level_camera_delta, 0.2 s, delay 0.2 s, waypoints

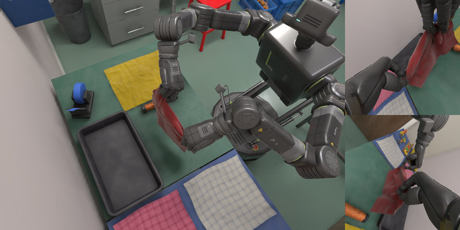R 18 633 394, -34 92 -20, 52 1 -85, 0, tips 17 46 122, 24 49 125, 6 54 127, -10 43 56, -22 42 51. L 99 682 247, -14 99 -4, 94 15 30, 0, tips 18 -36 125, 21 -50 126, 7 -45 124, -10 -43 56, -22 -42 51. Base. Camera 1644, 6 89 45, 100 -7 0

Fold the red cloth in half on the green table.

R505507503500501500500t502523488i494484492m499483490r500500500l500500500 L506504501500501499500t499478491i499513495m498507496r500500500l500500500 B500500500
